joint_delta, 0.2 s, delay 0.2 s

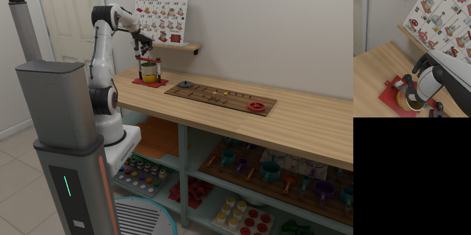R joints -11 29 75 -28 46 14, 804 128 1024, 2 -1 -100, 100 -9 2, 18, tips 22 39 155, 24 94 156, 9 62 105, -14 57 94, -30 55 84. Torso joints 467. Base. Camera -795 -583 1495, 84 25 -48, 27 -96 -3

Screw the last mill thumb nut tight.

R480513482480511525501t502500500i500499500m500500500r500500499l499501499 B500500500
